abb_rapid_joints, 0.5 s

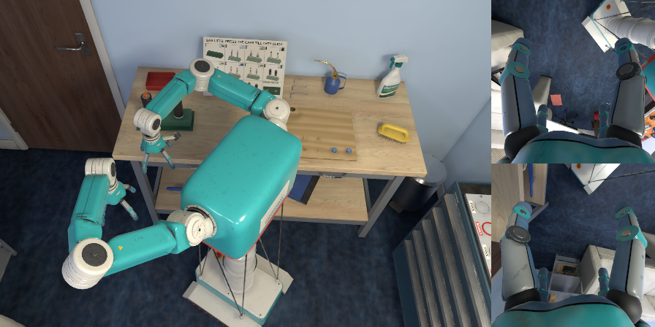R joints 101 19 -70 92 101 -92 5, 350 52 322, 0 0 -100, 0 100 0, 126, tips 0 -73 123, 72 0 123, 0 72 123, -72 0 123. L joints 150 90 -129 133 -56 80 -35, 290 306 394, 0 1 -100, 1 -100 -1, 126, tips 0 73 123, 73 0 123, 0 -73 123, -73 0 123. Torso joints 597. Base. Camera -364 617 1552, 28 -49 -83, -84 -54 3
T_ROB_R: MoveAbsJ [100.8,18.6,-69.7,92.4,100.7,-92.5,4.8], vmax, fine, tool0;
T_ROB_R: g_MoveTo 126.1;
T_ROB_R: Set_thumb [0.0,-72.6,123.2];
T_ROB_R: Set_index [72.4,0.0,123.3];
T_ROB_R: Set_middle [0.0,72.4,123.3];
T_ROB_R: Set_ring [-72.4,0.0,123.3];
T_ROB_L: MoveAbsJ [149.8,90.3,-128.7,133.0,-56.4,80.2,-34.8], vmax, fine, tool0;
T_ROB_L: g_MoveTo 126.1;
T_ROB_L: Set_thumb [0.0,72.7,123.1];
T_ROB_L: Set_index [72.8,0.0,123.1];
T_ROB_L: Set_middle [0.0,-72.8,123.1];
T_ROB_L: Set_ring [-72.8,0.0,123.1];
Set_torso [597.4];
Set_base [0.0,0.0,0.0];

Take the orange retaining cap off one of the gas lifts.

T_ROB_R: MoveAbsJ [100.9,18.5,-69.7,92.6,100.8,-92.5,5.1], vmax, fine, tool0;
T_ROB_L: MoveAbsJ [150.0,90.6,-128.7,133.2,-56.4,80.4,-34.7], vmax, fine, tool0;
Set_base [128.1,4.0,15.1];
